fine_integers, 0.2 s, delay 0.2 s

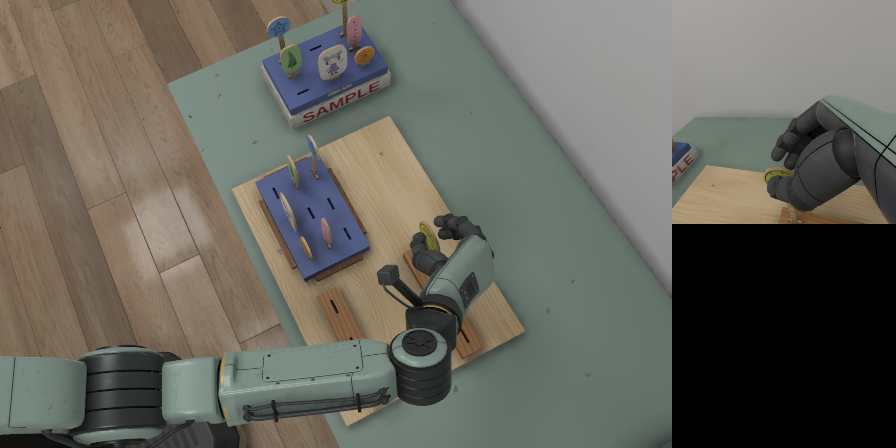R 790 -57 981, 6 72 -69, 100 -5 3, 19, tips 19 37 149, 31 75 150, 8 75 150, -14 49 80. Camera 543 -293 1846, 14 35 -93, 88 -47 -4
79046,-5712,98067,-17986,-17274,-8017,1880,1912,3713,14857,3079,7483,15024,802,7523,14967,-1394,4888,7981

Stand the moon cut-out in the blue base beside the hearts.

79076,-5684,95651,-18011,-17275,-8021,1250,1963,4073,14807,3078,7123,15017,801,7287,14916,-1343,4888,7886
